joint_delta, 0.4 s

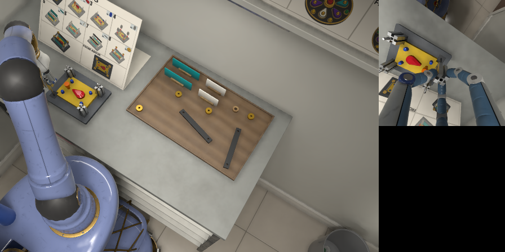R joints -41 29 13 100 -8 51 -35, 358 363 978, 1 1 -100, -2 100 1, 23, tips 0 -19 146, 17 10 147, -18 10 146. Torso joints 564. Base. Camera 36 -336 2079, 38 15 -91, 53 -85 7

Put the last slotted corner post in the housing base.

R495539494518487442511485t500506497i485495493m514496493
